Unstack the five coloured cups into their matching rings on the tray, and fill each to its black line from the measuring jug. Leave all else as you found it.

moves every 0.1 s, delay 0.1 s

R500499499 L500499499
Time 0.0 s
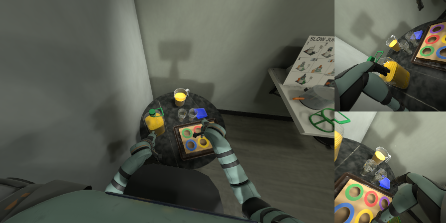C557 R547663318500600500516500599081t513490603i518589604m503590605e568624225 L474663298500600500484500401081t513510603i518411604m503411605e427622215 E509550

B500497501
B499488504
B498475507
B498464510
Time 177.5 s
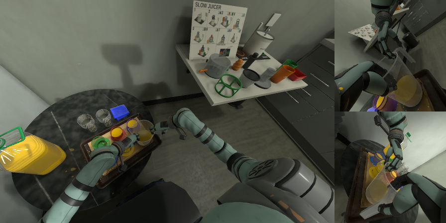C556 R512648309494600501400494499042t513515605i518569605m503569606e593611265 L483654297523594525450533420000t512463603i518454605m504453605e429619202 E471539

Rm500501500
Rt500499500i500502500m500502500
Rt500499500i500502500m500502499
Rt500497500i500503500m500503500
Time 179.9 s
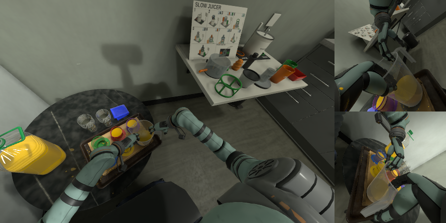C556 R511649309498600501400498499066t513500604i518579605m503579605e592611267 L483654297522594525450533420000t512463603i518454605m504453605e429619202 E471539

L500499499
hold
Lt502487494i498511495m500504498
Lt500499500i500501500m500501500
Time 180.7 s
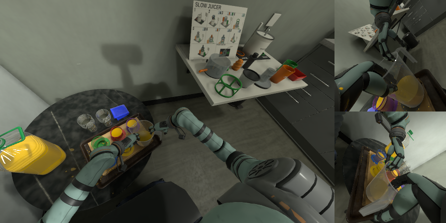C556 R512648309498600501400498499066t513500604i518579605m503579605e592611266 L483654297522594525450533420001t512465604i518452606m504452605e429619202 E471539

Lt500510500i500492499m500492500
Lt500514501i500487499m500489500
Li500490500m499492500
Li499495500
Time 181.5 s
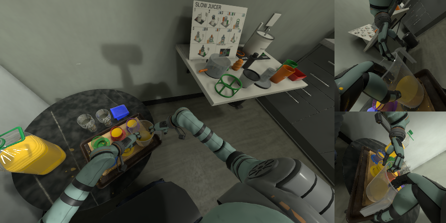C556 R512648309498600501400498499066t513500604i518579605m503579605e593611266 L483654297522594525450533420027t513480604i518440605m504441605e429619202 E471539

R501504499507501501500 L501499500498499507500
R500502499510501501500 L502497501497498509500
R500501498512501501500 L502496501496498510500
R500501498512502501500 L502495501496498511500
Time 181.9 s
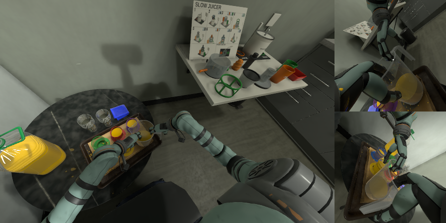C556 R512650309497599511400497500066t513500604i518579605m503579605e593613261 L483654297513597522449526418028t513481604i517440605m504441605e433620203 E471539

R499501499512502502500 L502495501496498511500e505498514
R499501499512501502500 L502496501496498510500e498495518
R499501499512501501500 L501497502496498510500e498494520
R499501498512502501500 L502496501496498511500e499493521
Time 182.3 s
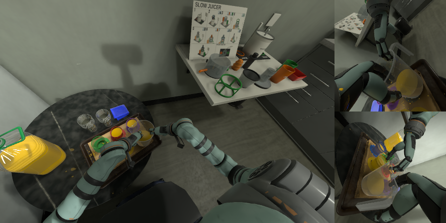C556 R512651310495595529400494501066t513500604i518579605m503579605e592615252 L484653298497599516448512415028t513481604i517440605m504441605e435619209 E471539

R500501498512502501500 L502496501496498510500e499494519
R500501498512501501500 L502497501497498507500e500495515
R499501499510501501500 L501497500498499504500
R499501499508501501500
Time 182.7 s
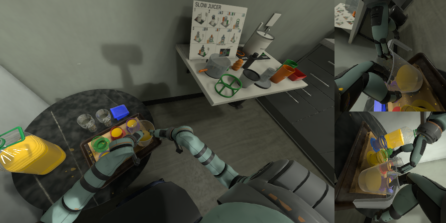C556 R511652310494589546400492503066t513500604i518579605m503579605e592616243 L484652298483598510450500413028t513481604i517440605m504441605e435617216 E471539

R500501499505501501500
R500499499503500500500
hold
Ri500499500
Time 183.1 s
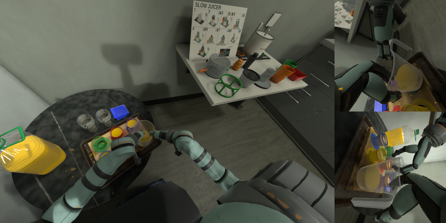C556 R511653310494584553400491503066t513500604i518579605m503579605e591616239 L484652299481598509450498413028t513481604i517440605m504441605e436617217 E471539

L500499499
hold
hold
L499499499
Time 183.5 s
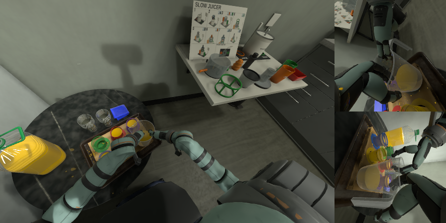C556 R511653310494584553400491503066t513500604i518579605m503579605e591616239 L484652298481598509450498413028t513481604i517440605m504441605e436617217 E471539

Ri500500501
hold
hold
Ri500499500
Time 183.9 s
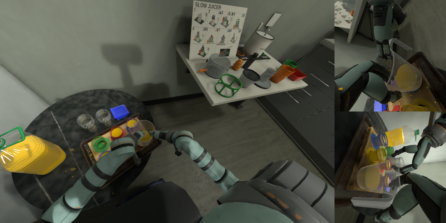C556 R511653310494584553400491503066t513500604i518579606m503579605e591616239 L484652298481598509450499413028t513481604i517440605m504441605e436617217 E471539

hold
R500499500497500499500i500499500
R500499500494500497500
R499499501492500496500
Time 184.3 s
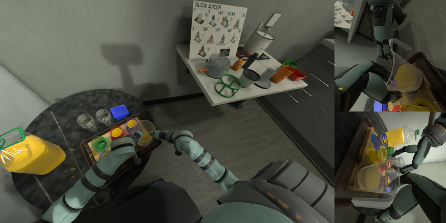C556 R511653310495585552400492503066t513500604i517579606m503579605e591616240 L484652298481598509450498413028t513481604i517440605m504441605e436617217 E471539

R499498501490500495500e491504516
R499498501489499495500
R498498500489499495500
R498498501489500495500
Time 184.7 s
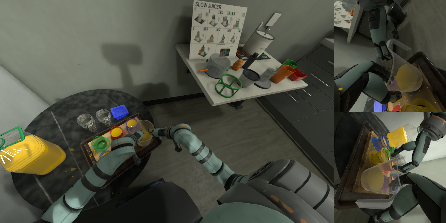C556 R511653310500592539400499503066t513500604i517578606m503579605e588617247 L484652298481598509450498413028t513481604i517440605m504441605e436617217 E471539

R499498501489500495500
R499498500491500496500
R499499500494500497500
R499499500497500498500
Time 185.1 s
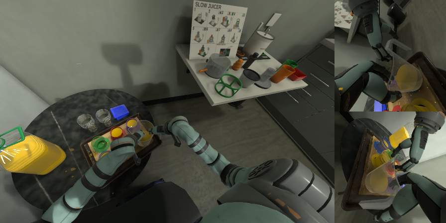C556 R511653310507597524400507503066t513500604i517578606m503579605e586617255 L484652298481598509450498413028t513481604i517440605m504441605e436617217 E471539

hold
R500498499
hold
Rt500503501m500498500
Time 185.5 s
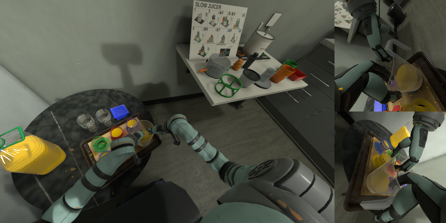C556 R511653310509597521400509502066t513500604i517578606m503579605e585617257 L484652298481598509450498413028t513481604i517440605m504441605e436617217 E471539

R499498499500499500500i500501500m500499500 L500499496500498500500
R499498498500498500500t500511501i500496501m500497500 L499498494500497500500t500498500i500501500m500502500
R499498498500498500500t500503500i500498500m500496500 L499498495500498500500t500495500i500503500m500505500
Ri500498499m500495499
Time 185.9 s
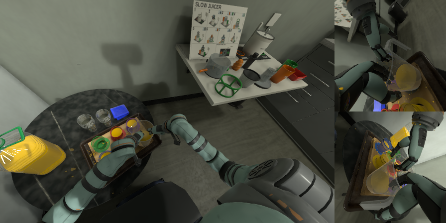C556 R511653310509597521400509501062t513504605i517578606m503577605e585617257 L484652297481598508452498412028t513481604i517440605m504441605e436617215 E471539

Rt500500499m500495500 Lt500495500i500503500m500505500
R500499499i500498499m500495500 Lt500496500i500503500m500505500
Rt500503500i500495500m500495500 Lt500496500i500503500m500505500
Rt500504500i500494500m500499500 L500498499t500496500i500503501m500505500
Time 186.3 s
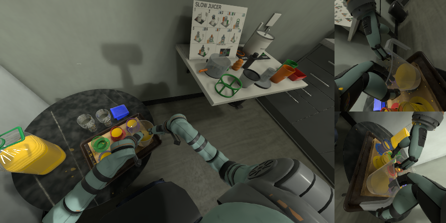C556 R510653310508597521400509500054t513507605i517575605m503572605e586617258 L484652297481598508453498412017t513475604i517444605m504447605e436617215 E471539

Rt500505500i500494500m500501500 Lt500496500i500503500m500505500
Rt500499500i500495500 Lt500496500i500504500m500505500
Rt500501500i500499500m500499500 Lt500496500i500506500m500506500
Rt501513499i500491500m500495500 Lt500496500m500500499
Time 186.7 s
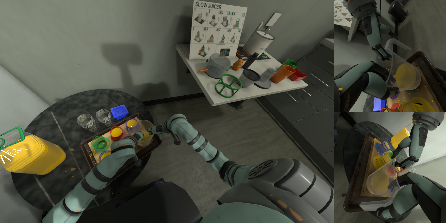C556 R510653310508597521400509500050t513509605i517570605m503572605e586617257 L484652297481598508453498412008t513471605i517448605m504452606e436617215 E471539

Rt502526495i500484498m500490498 Lt500495500i500505500
Rt502532492i500479496m500488497 Lt500495500i500506500m500499499
Lt500495500i500506500
Rt502532492i499478496m500487498 Lt500496498i500504498m500501499
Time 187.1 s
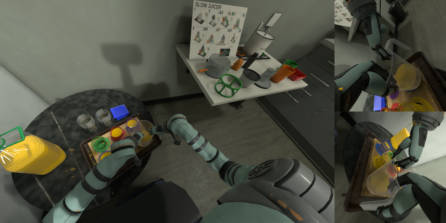C556 R510653310508597521400508500046t513511605i518569605m503570605e586617257 L484652297481598508453498412002t513467605i517453606m503452605e436617215 E471539

Lt501484493i499511495m500505498
Lt503474486i499517490m500509496
Lt504471484i499520489m501509496
Lm501510495
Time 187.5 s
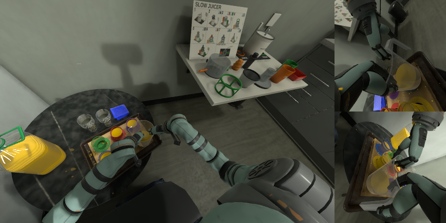C556 R510653310508597521400508500046t513511605i517568605m503570605e586617257 L484652297481598508453498412000t513465604i517454605m503453605e436617215 E471539

hold
R500496499 L500496499i500519490e495497505
R500492499 L500492499m500509496e492495507
R500487500 L500486499e491494509
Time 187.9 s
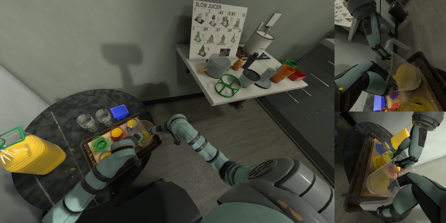C556 R510653310508597521400508500046t513511605i517568605m503570605e586617258 L484652297481598508453498412000t513464604i517455605m504454604e435617216 E471539

R500482500 L500482499e494495509
R500478499 L500479499e498496507
R500475499 L500476499e496494509
R500474499 L500474499e492492513
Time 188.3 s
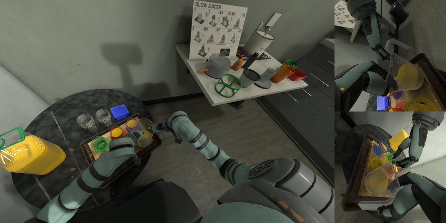C556 R510646310509597521400509500046t512511605i517568605m503570606e586616260 L484645297481598508453498412000t513464604i517455605m505454605e433615218 E471539

R500475499 L500475499e494493513
R500476499 L500478499
R499478499e498498510 L500480499
R499484499 L500484499
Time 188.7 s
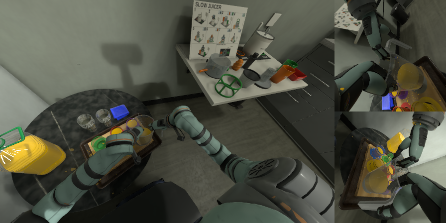C556 R511636310509597521400509500046t512511605i517568605m503570606e587614265 L484635297481598508453498412000t513464604i517455605m505454605e431613223 E471539

R500489499 L500489499
R500493499 L500494499
hold
hold
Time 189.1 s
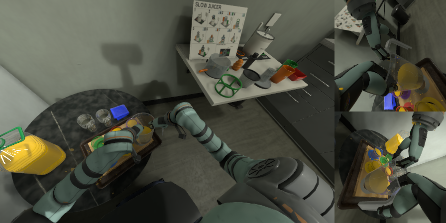C556 R511632310509597521400509500046t512511605i517568605m503569606e587614267 L484630297481598508453498412000t513464604i517455605m505454605e432612224 E471539

hold
B500500509
B500500525
B500500542
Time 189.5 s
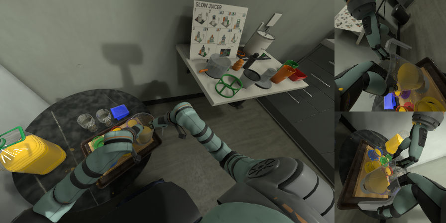C556 R510632310509597521400509499046t512511605i517568605m503569606e586614268 L483630296481598508454498411000t513464604i517455605m505454605e432612223 E471539

B500500554
B500500560
B500500558
B500500551
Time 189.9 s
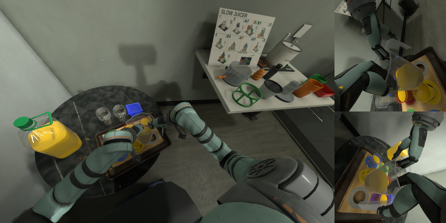C556 R509632310508597521400509498046t512511605i517568605m503569606e586614270 L482631297481598508455498411000t513464604i517455605m505454605e432612223 E471539

B500500538
B500500520
hold
hold
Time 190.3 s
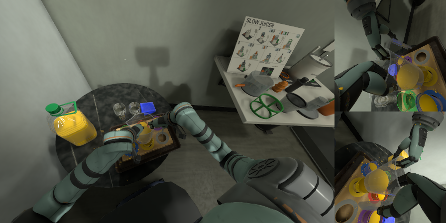C556 R513633311509597521400509500046t512511605i517568605m503569606e589615269 L486632298481598508452498412000t513464604i517455605m505454605e434614226 E472539

Lm499510495
hold
hold
R500498499 L500499499
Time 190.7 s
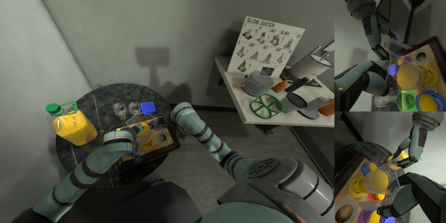C556 R510631312509597521400509500046t512511605i517568605m503570606e586613269 L483630299481598508452498412000t513464604i517455605m502454605e431612227 E471539

R500498499500500499500 L499500499500500499500
R500498500500500498500 L499501500500500497500
R500497500501500497500 L499500500500500496500
R500495500501500495500 L499500500500500496500
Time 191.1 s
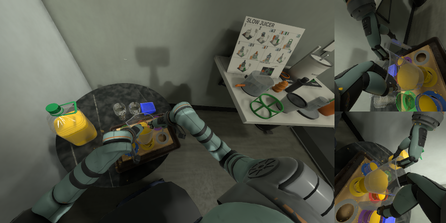C556 R510631312511597521401511500046t512511605i517568605m503570606e585613270 L483631299483598508452499412000t512464604i517455605m502453605e430612227 E471539

R499493501500500495500 L499499501500499495500
R499492501500501494500 L499499501500499493500
R498492501500501493500 L499500501500500492500
R498492502500500492500 L498501502500500492500
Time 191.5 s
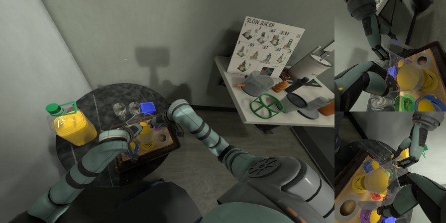C556 R510630313519596521402519501046t512511605i517568605m503570606e584611276 L483631300492599508452503412000t512464604i517455605m502453605e428612225 E471539

R497492502500500491500t505532491i500478495 L498501502500500491500
R497492502500500491500 L498501502500500491500
R496491502500500491500 L498500502500500490500
R495491502500500490500 L498500502500500489500
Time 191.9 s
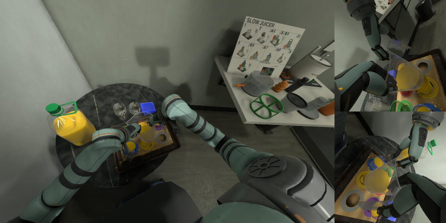C556 R512629313532593520405533501045t513511605i517568605m503570606e583610285 L486634301505600508452509413000t512464604i517455605m502453605e429614222 E471539

R495491502500501490500e483488523 L498501502500500489500
R494491502500501490500e482487522 L497502503500499489500
R493491502500500489500e481484524 L497502503500499489500
R492492502500500489500e481481524 L497502502500500489500
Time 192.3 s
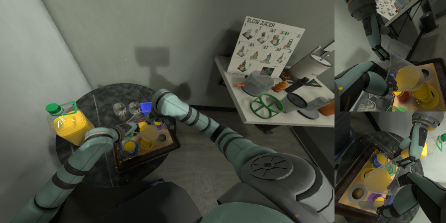C556 R511626315547586520412547501045t513511605i517568605m503570606e577604295 L486636302522597508455517412000t512465604i517455605m501453605e426615219 E471539

R491493502500500489500e482477526 L497503502500500489500
R491494502500500490500e482473526 L497504502500500489500
R491494502500501490500e482471524 L497503503500500489500
R491494503501501490500e479473521 L496503503500500490500i499518491m503511494
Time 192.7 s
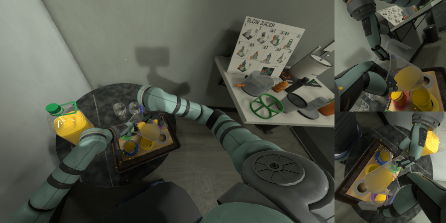C556 R508624316561577520422562501045t513511605i517568605m503569606e569593307 L485638304538592508458524413000t512465604i517455605m501454605e424615216 E471539

R491495502501500491500e478478516 L496503502500500490500
R490496502500500491500e477481512 L496504502499500490500
R490496502500501491500e477481510 L496504502499500491500
R491498501500501492500e478486507 L497504502500500492500
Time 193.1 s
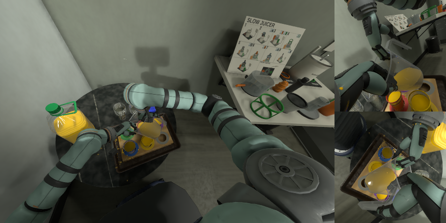C556 R505623318572566520432574501046t513511605i517568605m504569606e560582314 L484640305552585507462530412000t513465604i518455605m505455604e423614215 E471539

R492499501500500493500e480492503 L498504501500500493500
R492499501500500494500e481493501 L498504501500500493500
R493500501501500495500e482493501 L498504501500500494500
R494502500501500495500e485495501 L498505501500500495500
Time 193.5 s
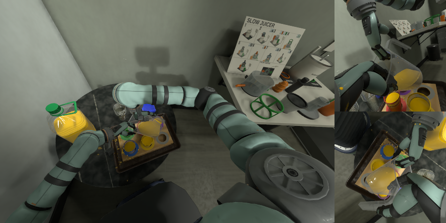C556 R498622317580557519442581501045t513511605i517568605m504569606e548575315 L479641305562578507466534412000t513465604i518455605m506455604e420613213 E471539

R495503500500500496500e487497500 L498505500500500496500
R497504500500500498500 L499505500
R498504499500500499500 L500505500500500499500
R499502499 L501503499
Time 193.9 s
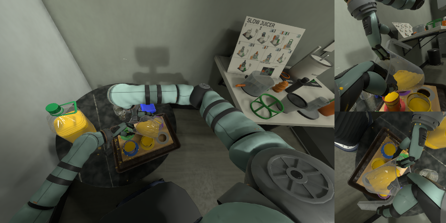C556 R496624318583552519447585501046t513511605i517568605m503569606e544573315 L478644305566574507469536412000t513465604i518455605m506455604e422614212 E471539

hold
R500498499
hold
hold
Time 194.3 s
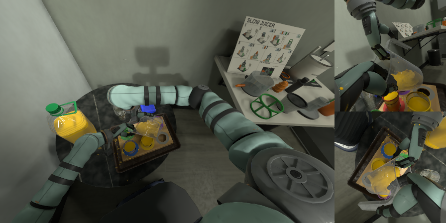C556 R499626320583552519447585500045t513511605i517568605m503569606e547576317 L482647307567574507469536412000t513465604i518455605m506455604e426616214 E471539

hold
hold
hold
hold
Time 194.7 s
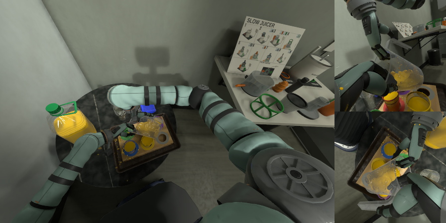C556 R499626320583552519447585500045t513511605i517568605m503569606e547576317 L482647307567574507469536412000t513465604i518455605m506455604e426616214 E471539

Rt502532492m500488497
hold
hold
hold
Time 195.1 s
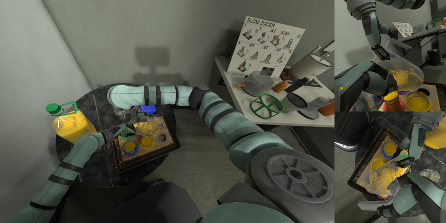C556 R499626320583552519447585501045t513511605i517568605m503569605e547576317 L482647307567574507469536412000t513465604i518455605m506455604e426616214 E471539

hold
Lt505472484m498510494
hold
hold
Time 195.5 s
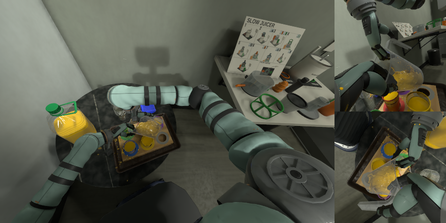C556 R499626320583552519447585501045t513511605i517568605m503569605e547576317 L482647307567574507469536412000t513465604i518455605m505455604e426616214 E471539

Li498517491m502509495
hold
R505494499501500505500 L502491499500501506500
R512489498501500512500 L504482499500501512500
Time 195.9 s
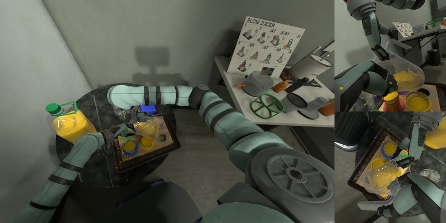C556 R499626320583552519447585501045t512511605i517568605m503569605e547576317 L482647307567574507469536412000t514465604i518456605m503454604e426616214 E471539

R515489498500500516500 L506479499500500516500
R515493499500501518500 L506481499501500518500
R514496499501501518500 L505483500501500518500
R512497499501500517500e537520485 L504483500500500518500
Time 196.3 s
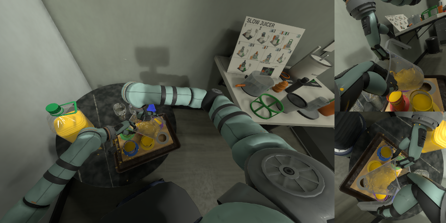C556 R504624319570569519429571501045t512511605i517568605m503569605e562579316 L483640307549587507461529413000t514465604i518455605m504455604e421613218 E471539

R510499499500500517500 L503485499500500517500
R509501498500500516500 L502488499500500516500
R507503498501500515500 L502491499500500515500
R505504499501500514500 L501492499501500514500
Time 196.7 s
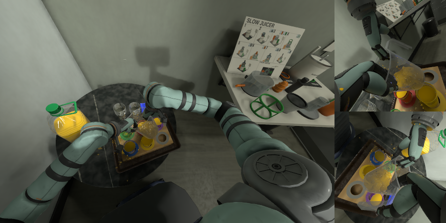C556 R508625319549585519413550502045t512511605i517568605m503569605e578587309 L483635307524597508455518413000t514465604i518455605m504454604e422611224 E471539

R503504499500500512500 L501493499500500512500
R502503499500500510500 L501495499500500510500
R502502499501500507500 L500496499500500508500
R501501499501500505500 L500497499500500506500
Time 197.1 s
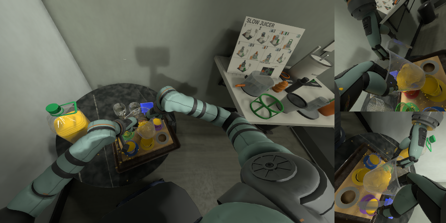C556 R506626320532593520406533502045t512511605i517568605m503569605e584590302 L480631308506599508452510413000t514465604i518455605m504454604e420607229 E471539

R500500499501500503500
L500498499500500501500
Rt504532491
hold
